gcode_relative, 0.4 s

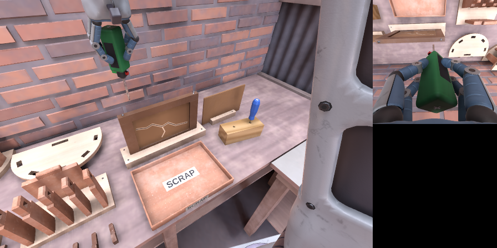R 783 259 426, 24 9 -97, -32 95 1, 23, tips 19 -19 145, 18 20 146, -18 17 146, -18 -17 145. Base. Head -12 41. Camera 289 173 581, 74 -16 -66, -21 -98 0

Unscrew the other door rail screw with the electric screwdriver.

G91 G1 X-8.2 Y25.8 Z-20.7 A0.0 B0.0 C0.0 S8.9
